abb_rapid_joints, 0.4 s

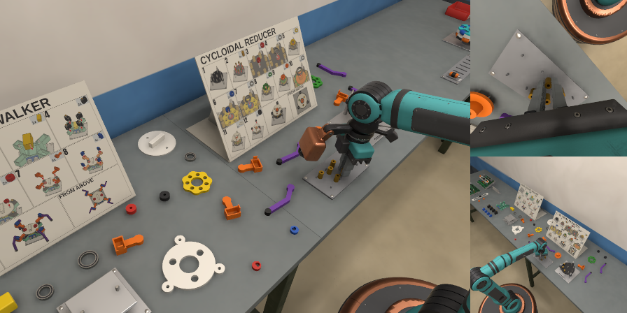R joints -20 -16 122 0 73 -56, 456 141 28, 0 0 -100, -97 25 0, 13. Base. Camera -38 772 741, 63 -36 -69, -43 -90 7
MoveAbsJ [-19.5,-16.0,122.4,0.3,73.5,-55.8], vmax, fine, tool0;
g_MoveTo 12.8;
Set_base [0.0,0.0,0.0];

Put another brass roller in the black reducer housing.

MoveAbsJ [-19.4,-16.6,119.3,0.2,77.2,-55.9], vmax, fine, tool0;
g_MoveTo 0.0;
Set_base [-0.1,0.0,0.0];
